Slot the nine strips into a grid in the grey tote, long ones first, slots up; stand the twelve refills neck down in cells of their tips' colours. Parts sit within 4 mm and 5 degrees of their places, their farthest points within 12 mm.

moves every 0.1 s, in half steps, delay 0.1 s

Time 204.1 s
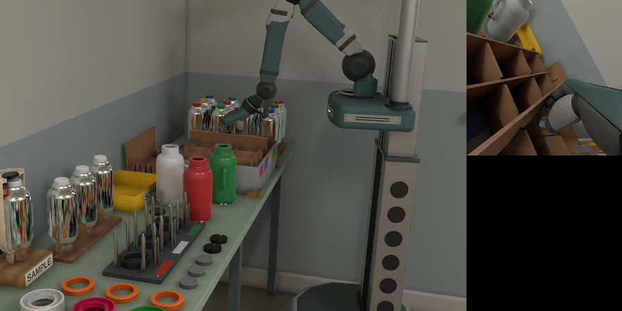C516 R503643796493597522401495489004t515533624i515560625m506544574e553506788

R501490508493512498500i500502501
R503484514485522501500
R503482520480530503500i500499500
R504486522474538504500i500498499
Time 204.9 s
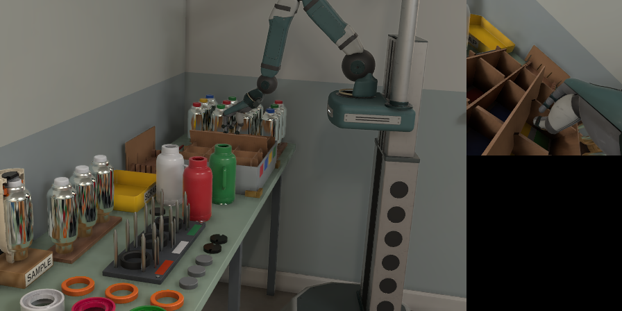C516 R504639802493599492408497538004t515533624i516560625m506544574e558503793

R506524515482526503500
R503538507490514502500
R500544500
R497538493
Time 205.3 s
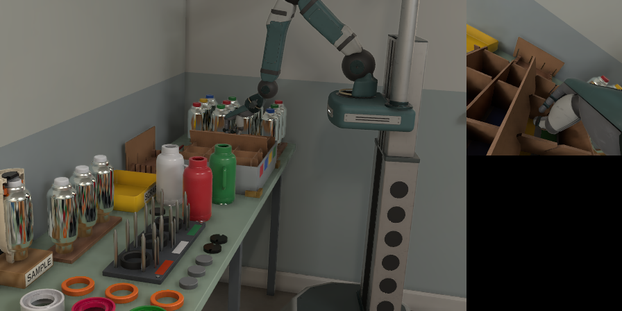C516 R505646803491598484413500550004t515533624i516560625m506544574e552508795

R497526486498500501500
R498518484498500501500
R496512484498498501500
R496508484498498501500
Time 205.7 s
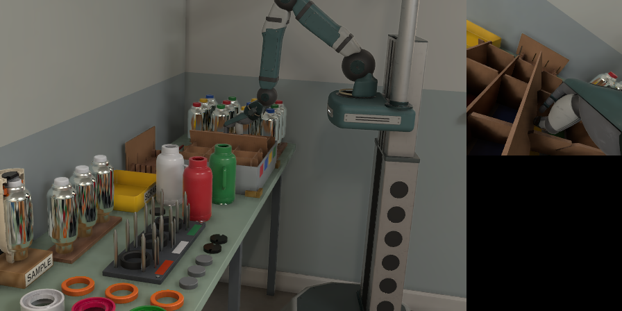C516 R504650800490598483413500549003t513534624i516560625m506544574e549512795

R496508484
R497508486498500501500t505498501
Rt508497502
R500500500t510497502
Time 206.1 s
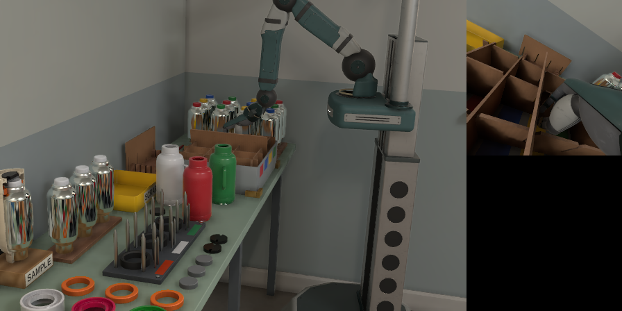C516 R503651798490598482413500549001t508536623i516560625m506544574e548513794

R500492504t512496502
R501470508502500499500t512496502
R504448509504496499500t511496501
R502432506510488498500t507497501
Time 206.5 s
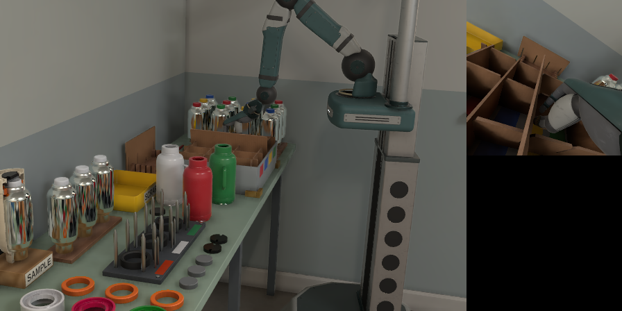C516 R504645799491598483412500548005t520532625i516560625m506544574e553508793

R499424503516480498500t498500500
R499432498522470496500t495502499
R497448493528462494500t494502499
R494462485530458495500
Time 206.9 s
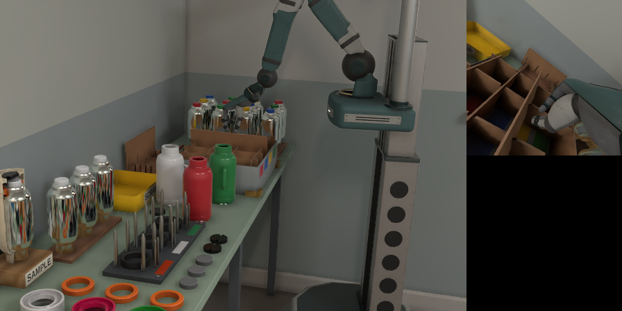C516 R504631800495600498404496527004t517533624i516560625m506544574e565497789

R493474477528456496500
R494484472526460496500
R495492470523464498500
R495498474516472498500
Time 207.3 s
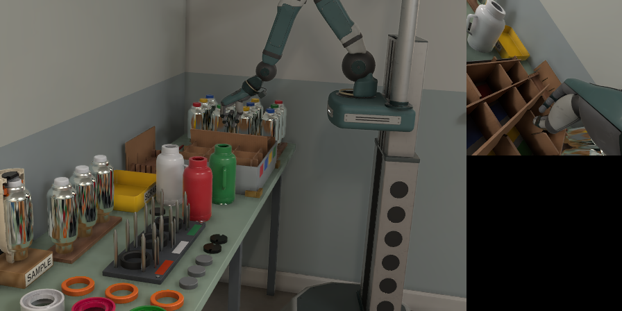C516 R503626795495598517400496496004t515533624i516560625m506544574e568494786

R496500482511482500500
hold
hold
hold
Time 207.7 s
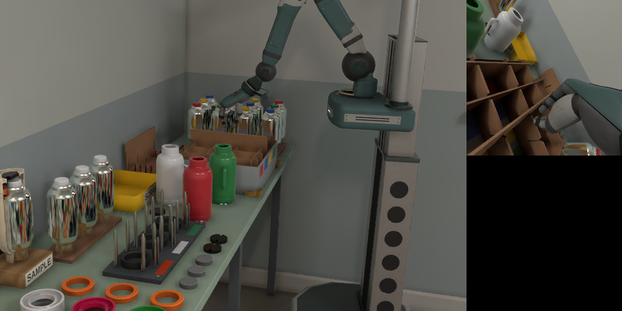C516 R502626793493598521401496488004t515533624i516560625m506544574e568494784

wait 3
R498502490497500499500
R497506480496500500500
R496514484
R500520494
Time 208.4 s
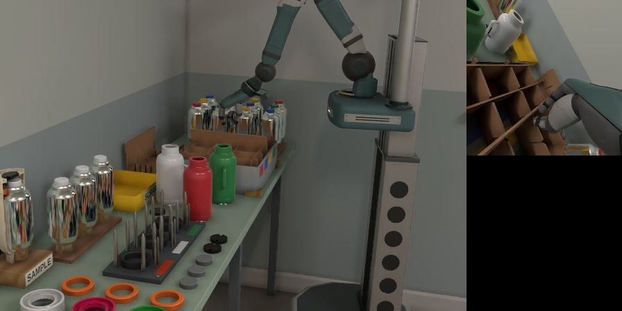C516 R501627791494598519401496488004t515533624i516560625m506544574e566495784

R501518502
R502516506
R504510509502500499500
R505508513
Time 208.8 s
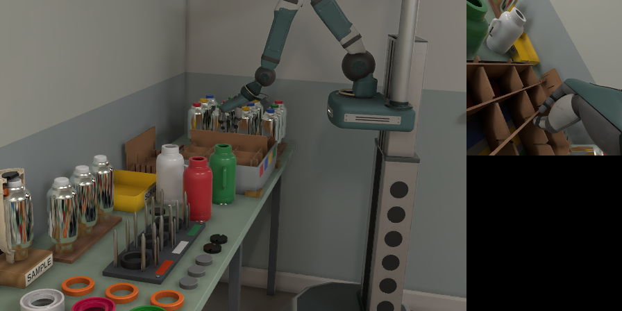C516 R501631791493598520401496488004t515533624i516560625m506544574e563497784

R504508516502500499500
R506508517504500499500
R507510519
R506510517
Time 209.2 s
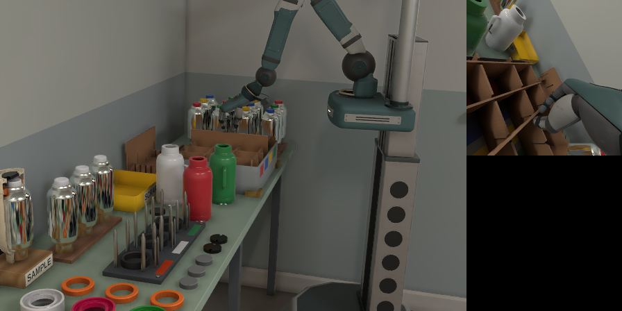C516 R502630793493597522401495487004t515533624i516560625m506544574e564497785

R506510515501500497500
hold
hold
hold
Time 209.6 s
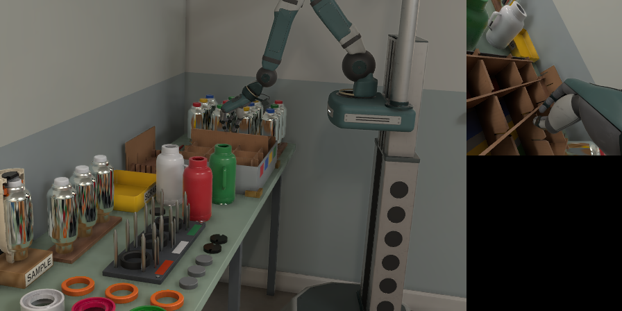C516 R503632795494597522401496488004t515533624i516560625m506544574e563498786

R501498502500500500500
hold
hold
hold
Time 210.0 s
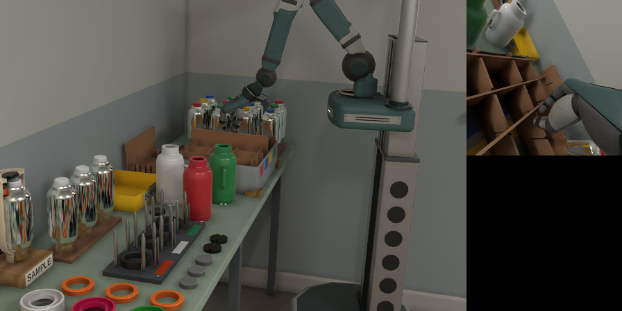C516 R503632796494597523401496488004t515533624i516560625m506544574e563497786

hold
R500488500
R500478500
R498478490498500501500
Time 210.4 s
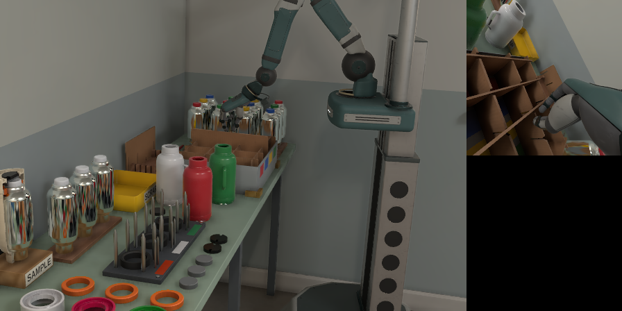C516 R503629795494597523401496488004t515533624i516560625m506544574e565496786

R495484481496500500500
R493498481496500500500
R496510489
R499516496
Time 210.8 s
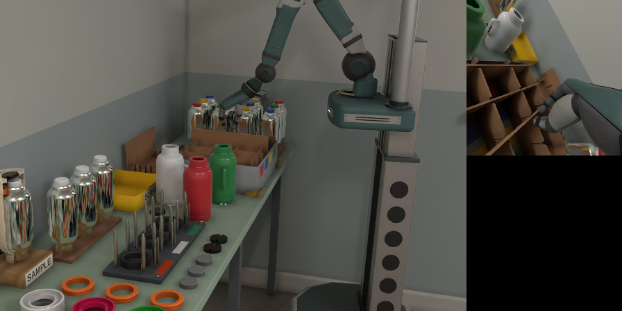C516 R502628792494598520401496488004t515533624i516560625m506544574e566496784

R499516498
R500514500
R500510500
hold
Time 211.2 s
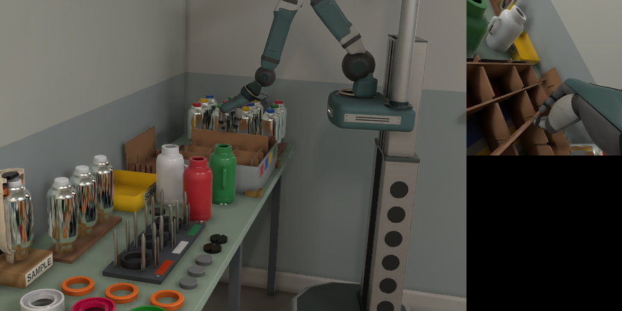C516 R502631792493598520401496488004t515533624i516560625m506544574e563497784

hold
R502506506
R504506509502500499500
R505506513
R504506516502500499500
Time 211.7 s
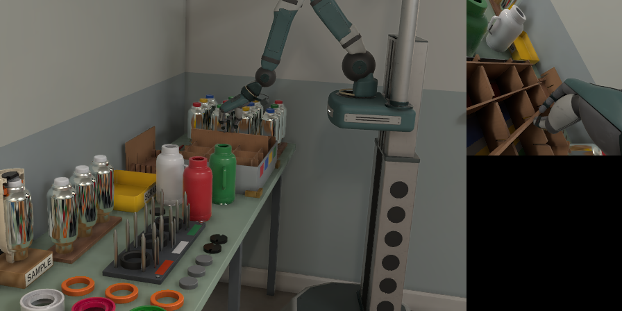C516 R502631792493598521401495488004t515533624i516560625m506544574e563497785

R504508518
R506508517503500497500i499501501
R506510517503500497500i499502501
R504508516
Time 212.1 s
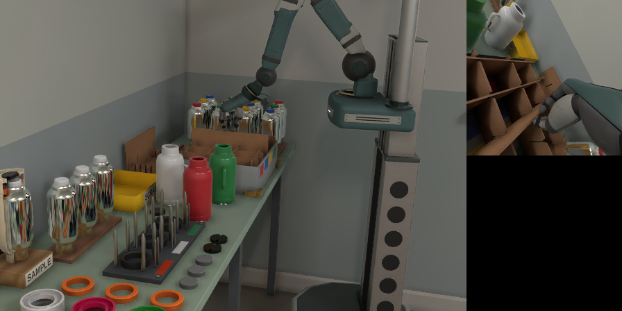C516 R502631795493597523401496487003t515533624i516559625m506544574e564497786

hold
Ri499503501
hold
Ri499504501
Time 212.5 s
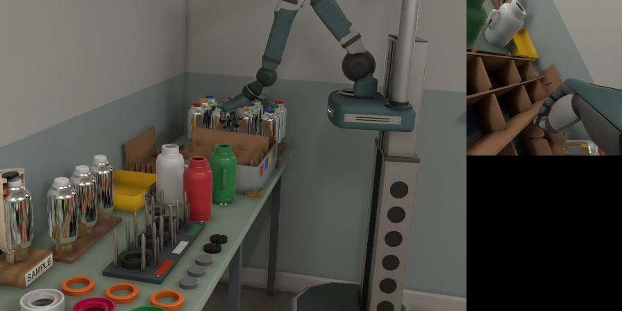C516 R503631796493597523401496488003t515533624i516559625m506544574e564497786

hold
R501506502
R502508499i499505501
R502510499
R502514499
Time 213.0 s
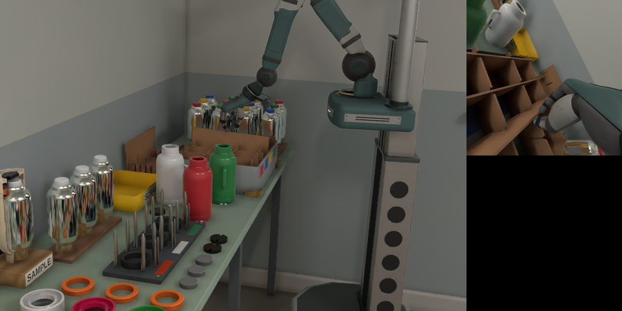C516 R503631796493597523401496487004t515533624i515560626m506544574e563497786

R500518500
R501522502
R499500503499500498500
R501500502i499505501
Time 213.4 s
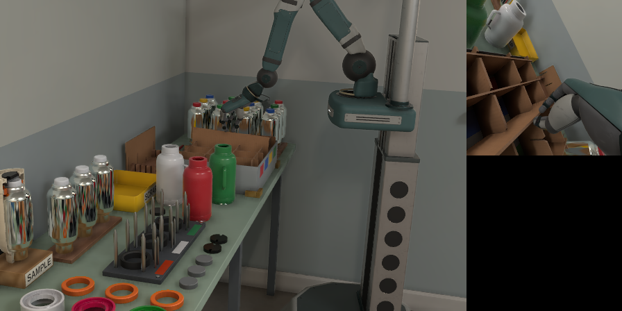C516 R503631795492597523401495487005t515533624i515561626m506544574e563497786

hold
Ri500500499
Ri500499500
Ri500498500
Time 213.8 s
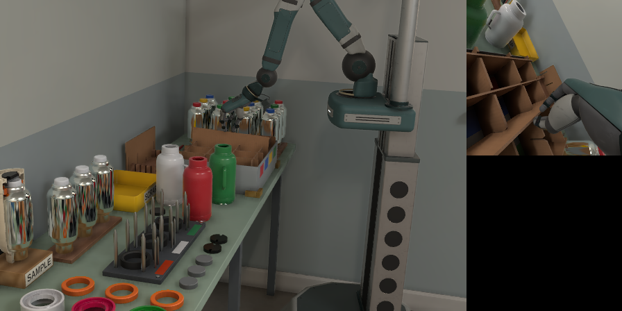C516 R502631796493597523401496487005t515533624i515562626m506544574e563497786

R503500501
R503490501499500498500i500498499
R496480501
R475482507i500499500
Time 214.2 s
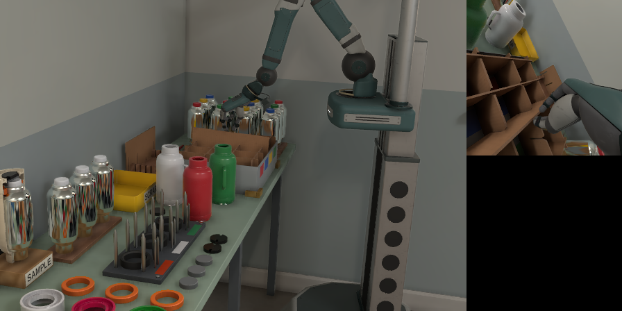C516 R502629796494597523401496488004t515533624i516560625m506544574e565496786

R451492512500502500500
R438500517
R438504517
R447506513
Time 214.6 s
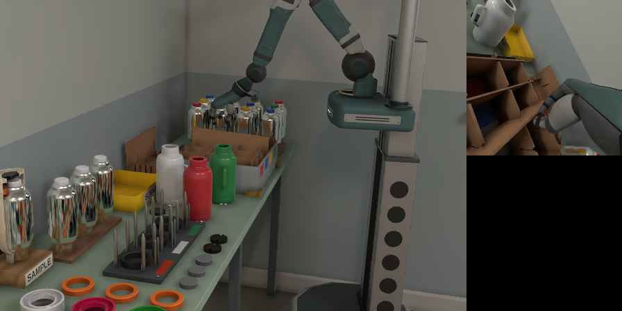C516 R490629799494597523401497488004t515533624i515560626m506544574e561499787

R460510508
R479516506
R494520502
R501518502
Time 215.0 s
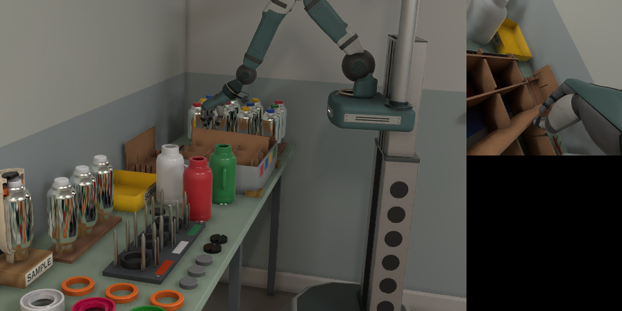C516 R485631800493597523401496488003t515533624i516558625m506544574e557502788

R503522501
R503522501i499503501
hold
Ri500503500
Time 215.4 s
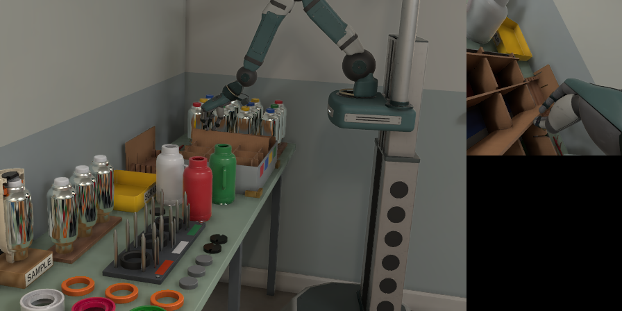C516 R484632800493597523401496488003t514533624i516558625m506544574e556503788

Rt501501500i499504501
hold
R503514503i499504501
R503518503
R503522503
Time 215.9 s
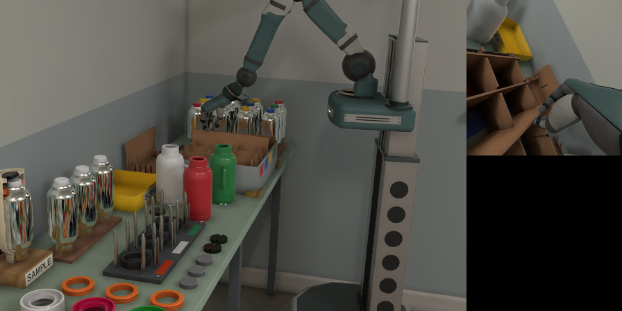C516 R485633800493597523401495488003t514534624i516560625m506544574e556504788

R503524501t502499500
R503524501
R503524503
R503522503t502499501
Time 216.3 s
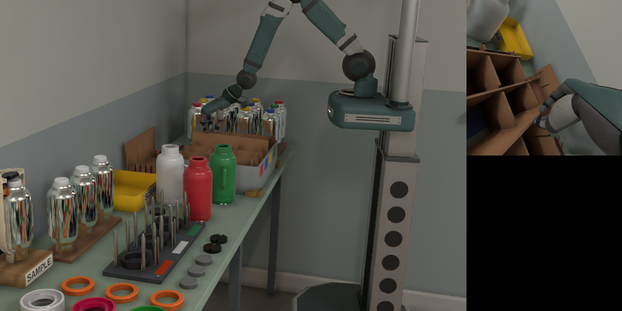C516 R485635800493597523401496488004t515534624i515561625m506544574e553506788

R501512502i500499500
R502514499
R502518499t500499500
R500518500
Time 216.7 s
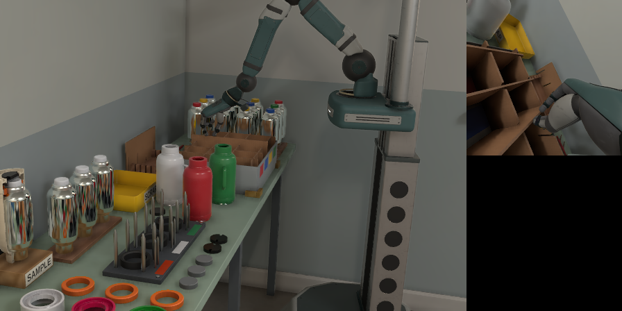C516 R485638800494597523401496488004t516534625i515561626m506544574e552507789

R501514502
R503514501
R500516500
R500516500
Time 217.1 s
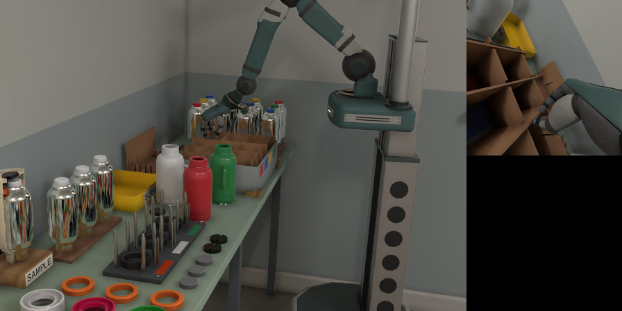C516 R485640800493597523401496489004t515533624i516560625m506544574e550509789

R498514501
R501514502
R500516500t501501500
R500516500t500501500
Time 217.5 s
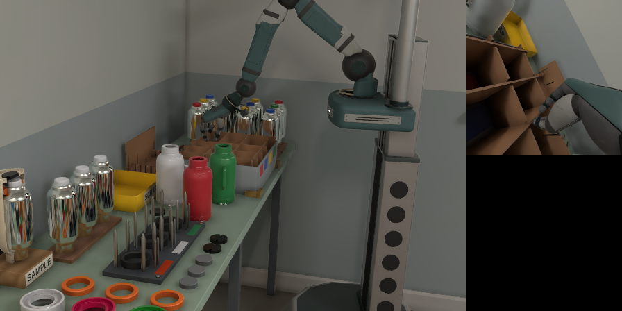C516 R485643800493597523401496488004t515532624i516559625m506544574e549510789

R503518501
R498502501500500500500
R501500502t502502500
hold
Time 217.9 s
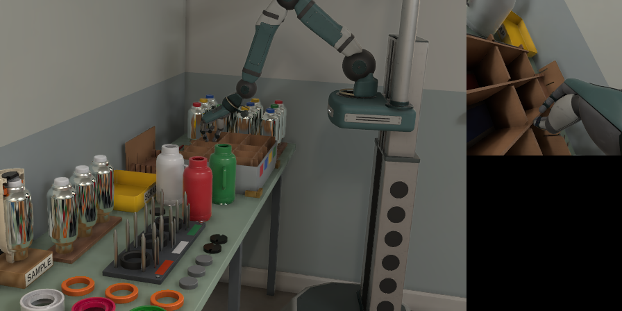C516 R485643800493597523401495488005t514533625i516560625m506544574e549510789

hold
hold
hold
R501494502499502498500t502499500i500502500
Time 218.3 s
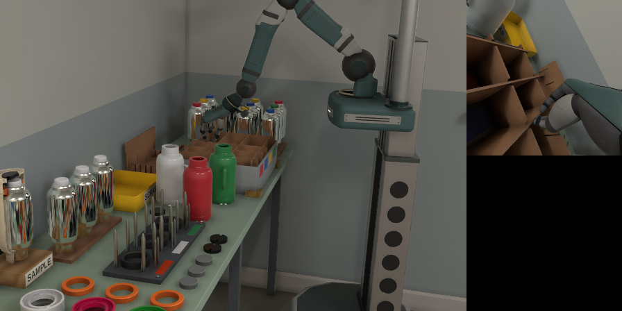C516 R485643800493597523401495488004t515533625i515561626m506544574e549510789

R501486502t502497500i500503500
R500474500500500500500t501497500
R500464500t499498500i500501500
R500470500
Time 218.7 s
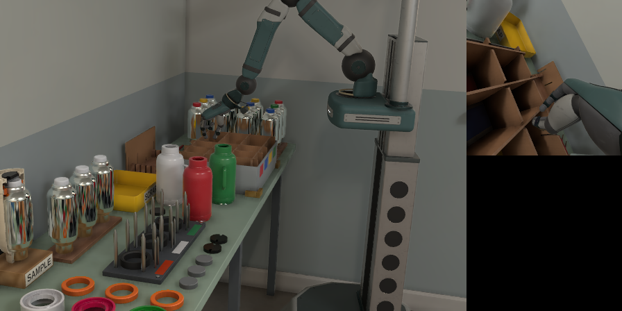C516 R485637800493597523401496489008t516531625i516563626m506544574e553507789

R500478500
hold
R500496500
hold
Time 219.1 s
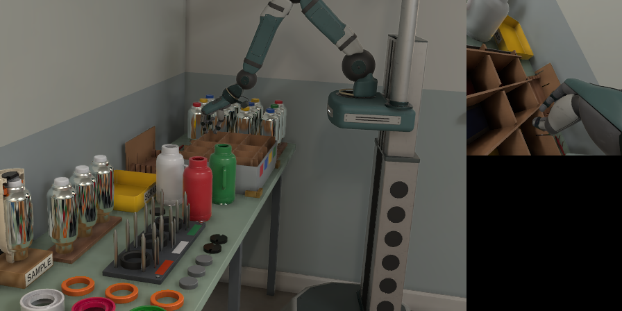C516 R485634800493597523401496489008t516531625i516563626m506544574e555505788

hold
hold
hold
R500502500
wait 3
R490500502499502503500t500505499i500496499
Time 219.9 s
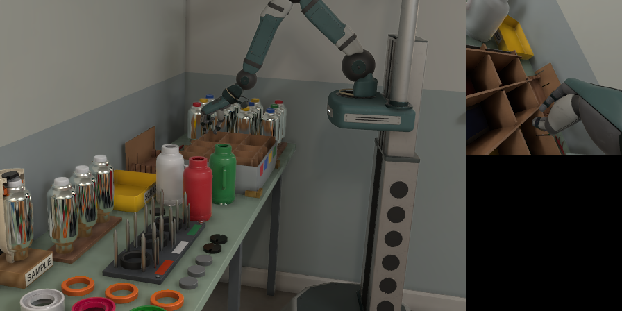C516 R485635800493597523401496489008t516531625i516563626m506544574e555505788

R475500507496506506500t501517495i502484495m500500498
R456502512493510511500t500506498i500494498m500500499
R438500517491514516500t502516494i503485494m500500498
R422500521489518521500t499495502i499505502m500500501
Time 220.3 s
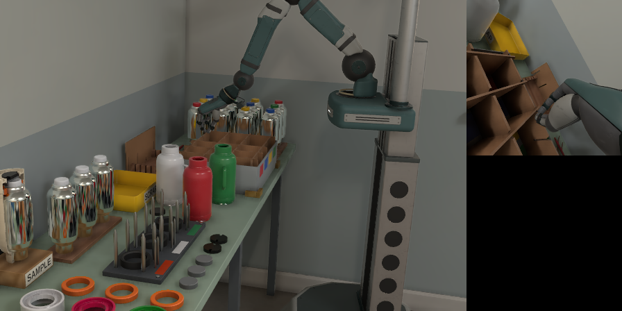C516 R478635802489597520401490495000t516540622i517554623m506544573e551508789

R411500525486520525500t500498501i500502501m500500497
R405502527485520527500t499493502i498507502m500500501
R404502528485518527500t500506498i500495498m500499500
R404502528485518527500t500497501i499504501m500500502
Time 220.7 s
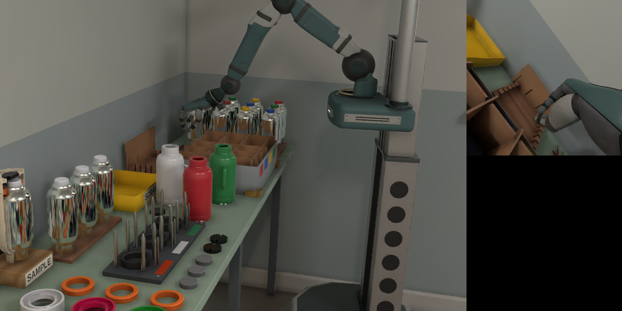C516 R457635807474596512405472511000t515537623i516557624m506544573e543519792

R404502528483516528500t501506499i501496499m500500499
R404504528483516528500t501511496i502490496m500500497
R404506528482514526500t501515494i502486494
R413512524488510519500t499493502i499506502m500500502
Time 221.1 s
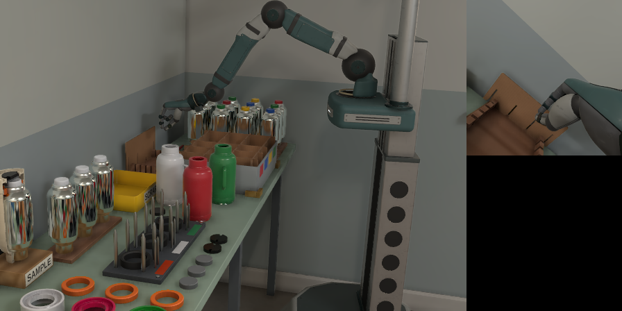C516 R435636813457590504414457527000t516542622i517553623m506544571e536533795

R424518520493504511500i499507503m500500502
R444518515498502505500t500492502m500500502
R463514510t500496501m500500502
R483506506501500502500
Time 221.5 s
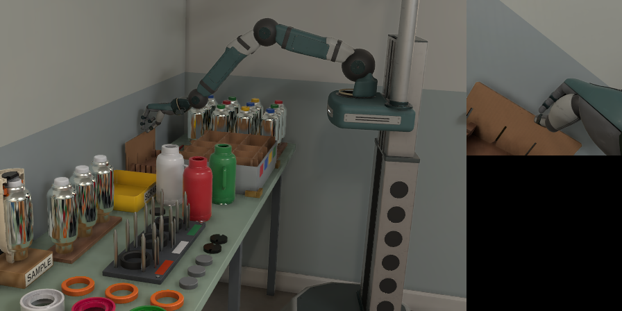C516 R420639816451587501418453532001t515535624i516559626m506543573e532546796

R496502501m500500501
hold
hold
hold
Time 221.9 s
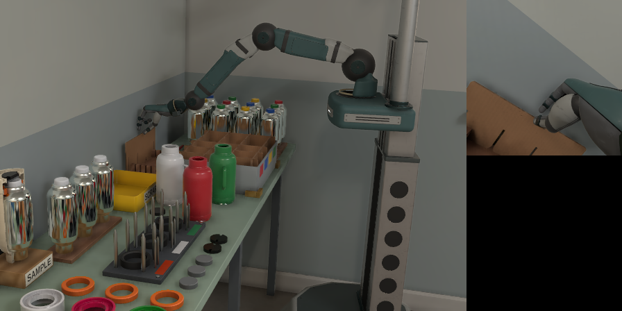C516 R419640817450587501418453532002t515534624i516559626m506543574e531547796

Rt500501500
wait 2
R500508500501500502500
R498516501
R498520501
R500520500
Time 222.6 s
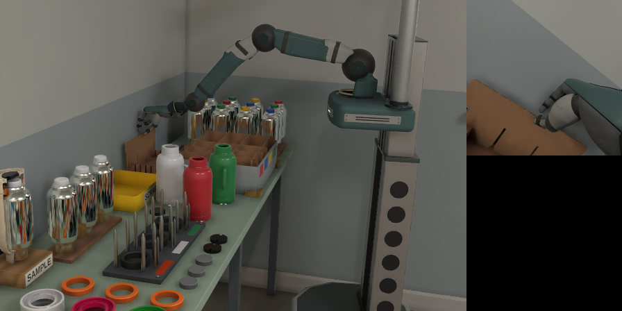C516 R419642817450586501418452532002t515535624i516560626m506543574e531549796

R502514499499500496500
R502508499497500493500
R502504499498500490500
R504500499498500490500
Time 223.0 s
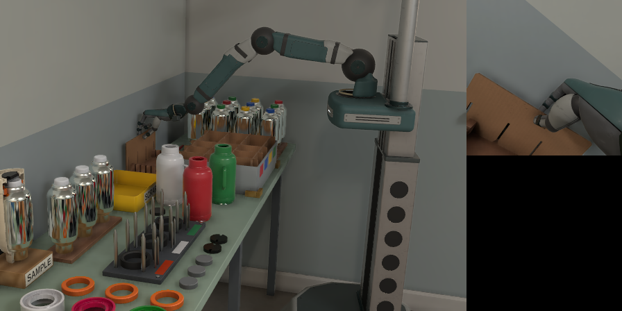C516 R419645817453588501417455532002t515535624i516560626m506543574e531550796

R504498499497500493500
hold
hold
hold
